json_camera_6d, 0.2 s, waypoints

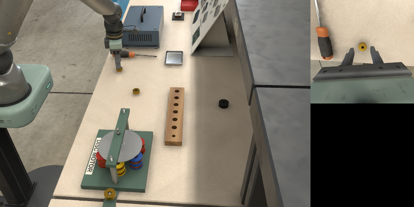R -156 -174 1383, 4 77 63, 8 63 -77, 46. Camera 782, -4 -77 -64
{"arm": {"position": [-0.156, -0.174, 1.383], "rotation": [0.996, -0.076, 0.035, 0.076, 0.631, -0.772], "gripper": 0.046}}

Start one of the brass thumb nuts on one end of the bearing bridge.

{"arm": {"position": [-0.156, -0.164, 1.391], "rotation": [0.997, -0.076, 0.034, 0.075, 0.632, -0.772], "gripper": 0.046}}
